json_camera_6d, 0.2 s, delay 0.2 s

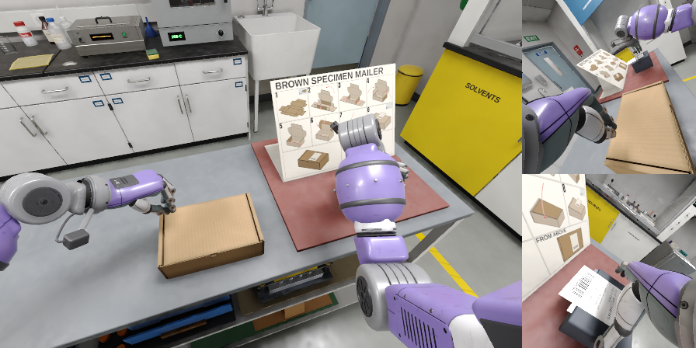R 294 24 639, 0 70 71, 96 -21 21, 96, tips 15 -36 106, 21 130 107, 4 131 108, -13 131 104. L -209 77 520, 19 54 82, -68 67 -29, 0, tips 15 -41 124, 22 -51 126, 4 -50 125, -12 -51 122. Base. Head -17 46. Camera 561, 0 -70 -72
{"right": {"position": [0.294, 0.024, 0.639], "rotation": [-0.293, -0.683, 0.669, 0.956, -0.207, 0.208], "gripper": 0.096, "thumb": [0.015, -0.036, 0.106], "index": [0.021, 0.130, 0.107], "middle": [0.004, 0.131, 0.108], "ring": [-0.013, 0.131, 0.104]}, "left": {"position": [-0.209, 0.077, 0.520], "rotation": [0.709, 0.504, -0.493, -0.681, 0.673, -0.290], "gripper": 0.000, "thumb": [0.015, -0.041, 0.124], "index": [0.022, -0.051, 0.126], "middle": [0.004, -0.050, 0.125], "ring": [-0.012, -0.051, 0.122]}, "base": [0.000, 0.000, 0.000], "head": [-0.301, 0.800]}

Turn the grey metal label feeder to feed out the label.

{"right": {"position": [0.294, 0.033, 0.648], "rotation": [-0.294, -0.685, 0.667, 0.956, -0.208, 0.207], "gripper": 0.096, "thumb": [0.015, -0.036, 0.106], "index": [0.021, 0.130, 0.107], "middle": [0.004, 0.131, 0.108], "ring": [-0.013, 0.131, 0.104]}, "left": {"position": [-0.208, 0.077, 0.520], "rotation": [0.709, 0.504, -0.493, -0.681, 0.673, -0.290], "gripper": 0.000, "thumb": [0.016, -0.046, 0.123], "index": [0.021, -0.048, 0.125], "middle": [0.004, -0.049, 0.124], "ring": [-0.012, -0.051, 0.122]}, "base": [0.000, 0.000, 0.000], "head": [-0.300, 0.800]}
